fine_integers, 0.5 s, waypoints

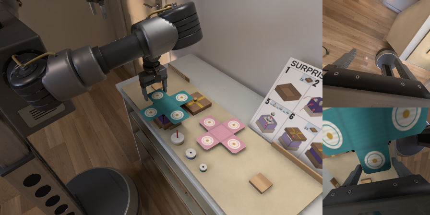R 459 -189 99, 0 0 -100, -98 18 0, 85. L 564 386 296, 0 0 -100, 0 -100 0, 110. Camera 27 -799 693, 44 59 -67, 74 -66 -10
45900,-18896,9944,20057,-24137,-42,8548,56441,38633,29638,31415,1,-3,11000

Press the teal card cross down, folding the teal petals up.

45547,-20652,12258,20096,-24099,-38,4812,56436,38635,29642,31415,-1,2,11000
